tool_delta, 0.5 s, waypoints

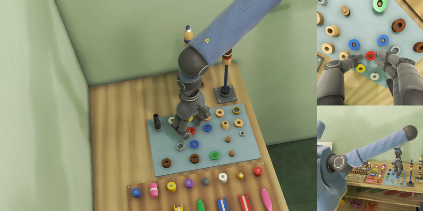R -8 1182 777, -1 100 -1, -76 -1 -65, 37, tips 0 -31 176, 15 29 178, -15 29 178. Base. Camera 1220, -9 80 60, 99 11 0

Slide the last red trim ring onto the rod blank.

R500500517500500500501t500500500i500500500m500500500 B500500500
